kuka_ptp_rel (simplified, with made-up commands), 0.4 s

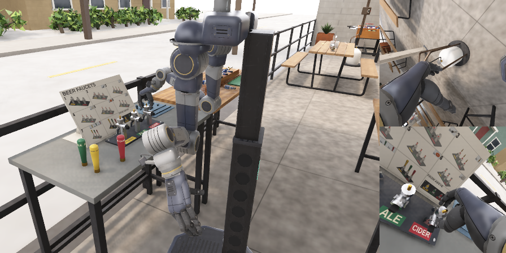R joints 37 11 -25 99 5 -71 0, 496 -298 115, 0 0 -100, 98 -19 0, 36, tips 14 21 124, 24 72 125, 6 72 125, -10 41 62, -22 40 56. L joints -3 2 94 114 -32 -99 -28, -29 462 138, -58 -43 -69, 5 -87 49, 96, tips 15 12 123, 21 -106 124, 4 -106 125, -13 -107 122, -28 -104 102. Torso joints 736. Base. Camera -182 1053 682, 27 -87 -42, -95 -30 3

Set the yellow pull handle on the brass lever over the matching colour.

R: PTP_REL {A1 0.02, A2 -0.08, A3 0.01, A4 -0.20, A5 0.00, A6 0.28, A7 -0.07}
R: GRIP(35.6)
R: SET_thumb({thumb_x 0.6, thumb_y 1.0, thumb_z 0.5})
R: SET_index({index_x -0.9, index_y 0.0, index_z 0.3})
R: SET_ring({ring_x 0.1, ring_y -0.3, ring_z 2.2})
R: SET_little({little_x 0.6, little_y -1.2, little_z 3.2})
L: PTP_REL {A1 -1.43, A2 1.11, A3 2.17, A4 -0.13, A5 -0.82, A6 0.86, A7 -0.79}
SET_torso({t1 3.2})
